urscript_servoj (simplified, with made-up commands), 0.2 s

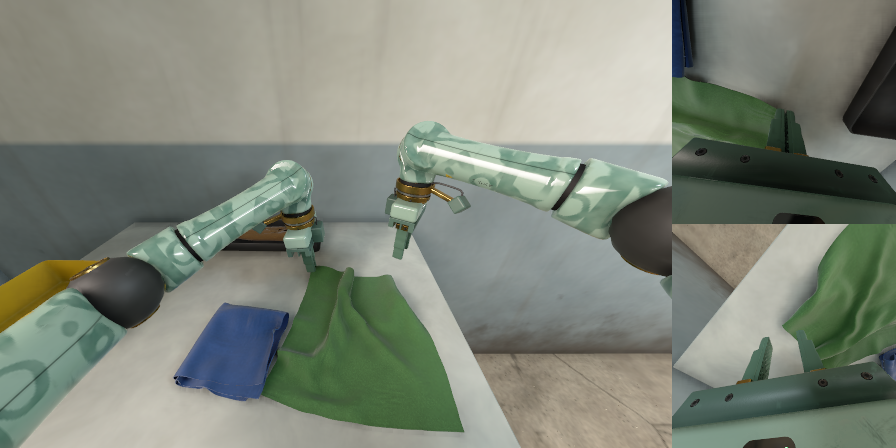R joints 117 24 -93 71 141 -116 26, 618 -143 939, -4 4 -100, -86 51 5, 35. L joints 94 12 -65 65 119 -125 -2, 630 60 877, -1 -13 -99, 100 -9 1, 2. Torso joints 188. Base. Head 0 32. Camera 227 0 1242, 85 0 -52, 0 -100 0
right: servoj([2.0405, 0.4155, -1.6260, 1.2357, 2.4595, -2.0274, 0.4622])
right: rq_move(173)
left: servoj([1.6490, 0.2020, -1.1274, 1.1417, 2.0692, -2.1758, -0.0283])
left: rq_move(251)
set_torso([0.188])
set_base([0.000, 0.000, 0.0000])
set_head([-0.0001, 0.5513])

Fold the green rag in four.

right: servoj([2.0485, 0.3981, -1.6502, 1.2294, 2.4677, -2.0006, 0.5597])
left: servoj([1.6415, 0.2180, -1.1134, 1.1460, 2.0691, -2.1678, -0.0470])
left: rq_move(245)
set_base([0.000, 0.000, -0.0001])
set_head([-0.0023, 0.5509])
